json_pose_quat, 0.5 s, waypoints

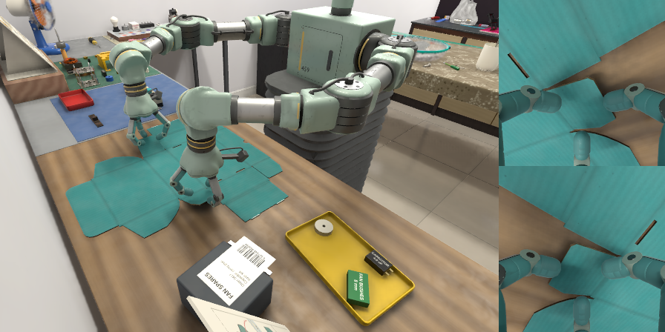R 636 -176 28, 0 10 -100, -3 99 10, 44, tips 0 -31 134, 26 15 133, -26 15 132. L 629 136 28, 0 -10 -99, -3 99 -10, 46, tips 0 32 133, 26 -15 132, -26 -15 132. Base. Camera 874 622 512, -50 -63 -60, -79 62 1
{"right": {"position": [0.636, -0.176, 0.028], "rotation": [0.000, -0.013, 0.999, 0.049], "gripper": 0.044, "thumb": [0.000, -0.031, 0.134], "index": [0.026, 0.015, 0.133], "middle": [-0.026, 0.015, 0.132]}, "left": {"position": [0.629, 0.136, 0.028], "rotation": [0.002, -0.013, 0.999, -0.051], "gripper": 0.046, "thumb": [0.000, 0.032, 0.133], "index": [0.026, -0.015, 0.132], "middle": [-0.026, -0.015, 0.132]}, "base": [0.000, 0.000, 0.000]}

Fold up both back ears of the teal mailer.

{"right": {"position": [0.634, -0.143, 0.061], "rotation": [-0.001, -0.015, 0.999, 0.052], "gripper": 0.040, "thumb": [0.000, -0.026, 0.130], "middle": [-0.026, 0.015, 0.133]}, "left": {"position": [0.628, 0.103, 0.062], "rotation": [0.001, -0.011, 0.998, -0.054], "gripper": 0.041, "thumb": [0.000, 0.025, 0.130]}}
